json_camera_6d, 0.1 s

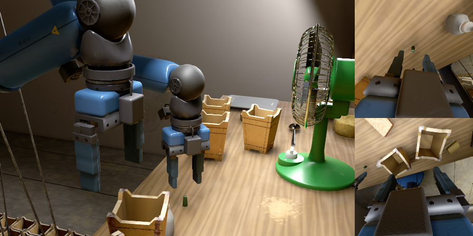R -94 72 576, -1 95 32, -47 28 -84, 94. L 17 137 881, -1 94 33, -93 12 -36, 48. Camera 1356, 1 -95 -32
{"right": {"position": [-0.094, 0.072, 0.576], "rotation": [0.885, 0.160, -0.438, -0.466, 0.283, -0.838], "gripper": 0.094}, "left": {"position": [0.017, 0.137, 0.881], "rotation": [0.379, 0.307, -0.873, -0.925, 0.115, -0.361], "gripper": 0.048}}

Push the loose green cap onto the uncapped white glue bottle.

{"right": {"position": [-0.094, 0.072, 0.576], "rotation": [0.885, 0.160, -0.438, -0.466, 0.283, -0.838], "gripper": 0.094}, "left": {"position": [0.018, 0.156, 0.888], "rotation": [0.380, 0.306, -0.873, -0.925, 0.116, -0.362], "gripper": 0.037}}
